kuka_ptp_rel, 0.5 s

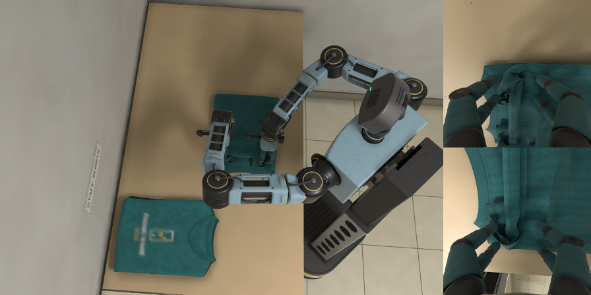R joints 83 -8 -103 89 -94 74 -37, 309 141 46, -6 6 -100, 69 -71 -8, 59, tips 18 -38 131, 19 37 131, -19 37 131, -19 -37 131. L joints 94 57 -114 106 -94 75 4, 438 267 46, -6 6 -100, 70 -71 -8, 59, tips 19 38 131, 19 -37 131, -19 -37 131, -19 38 131. Torso joints 684. Base. Camera -50 719 1651, 28 -26 -92, -66 -75 1

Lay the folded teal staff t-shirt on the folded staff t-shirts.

R: PTP_REL {A1 -1.95, A2 2.09, A3 1.57, A4 -0.21, A5 1.57, A6 -2.54, A7 -3.13}
R: GRIP(59.7)
L: PTP_REL {A1 0.07, A2 -3.31, A3 -0.53, A4 -2.13, A5 1.43, A6 4.56, A7 0.79}
L: GRIP(59.3)
